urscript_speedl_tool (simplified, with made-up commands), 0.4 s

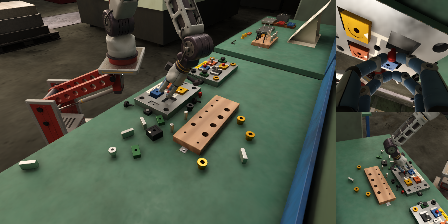R 0 431 709, -39 85 36, -30 26 -92, 12, tips 19 -14 146, 18 14 145, -18 6 142, -18 -5 142. Base. Camera 503, 1 61 79, 100 -2 0

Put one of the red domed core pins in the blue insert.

speedl(in_tool([-0.113, -0.046, 0.027, -0.38, 0.00, 0.19]), a=5)
rq_move(255)
set_thumb([0.000, -0.006, 0.004])
set_index([0.000, 0.010, 0.006])
set_middle([0.000, 0.008, 0.005])
set_ring([0.000, -0.008, 0.005])
set_base([0.000, 0.000, 0.000])
